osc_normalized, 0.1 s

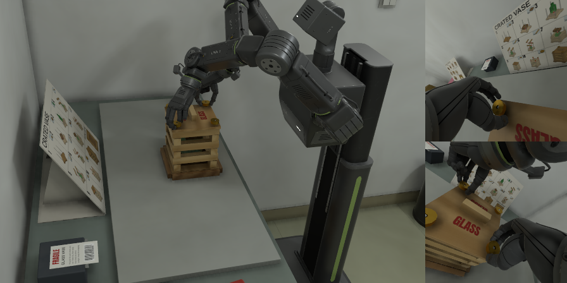R 404 -102 1055, -1 0 -100, 97 -26 -1, 20, tips 12 23 104, 20 56 105, 5 56 105, -8 35 48, -18 34 43. L 526 20 1057, 0 0 -100, -71 -70 0, 32, tips 13 -17 104, 20 -62 106, 6 -62 106, -8 -34 55, -18 -33 50. Base. Camera 769 1274 1788, -24 -82 -53, -97 25 5

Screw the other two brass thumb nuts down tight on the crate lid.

[0.000, 0.000, 0.000, 0.000, 0.000, 0.000, 0.85, -0.005, -0.013, 0.000, 0.006, 0.006, 0.000, 0.000, 0.000, 0.000, 0.000, 0.000, 0.000, 0.000, 0.000, 0.000, 0.000, 0.000, 0.000, 0.000, 0.000, 0.000, 0.29, -0.001, -0.012, 0.000, 0.000, 0.027, 0.000, 0.000, 0.020, 0.000, 0.000, 0.000, 0.000, 0.000, 0.000, 0.000, 0.000, 0.000, 0.000]
